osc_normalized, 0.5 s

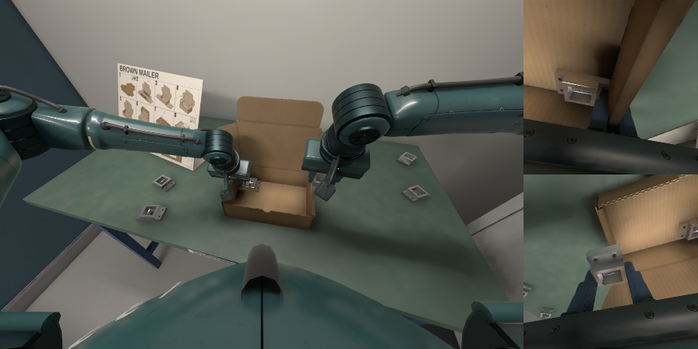R 395 -144 139, 33 -7 -94, 23 97 1, 39. L 489 80 29, 38 -6 -92, 17 98 1, 9. Base. Head 0 46. Camera 110 0 446, 70 0 -72, 0 -100 0

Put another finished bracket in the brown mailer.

[0.000, 0.000, 0.000, 0.000, 0.000, 0.000, 0.46, -0.011, -0.289, 0.000, 0.013, 0.001, -0.051, 0.13, 0.000, 0.000, 0.000, 0.000, 0.000]
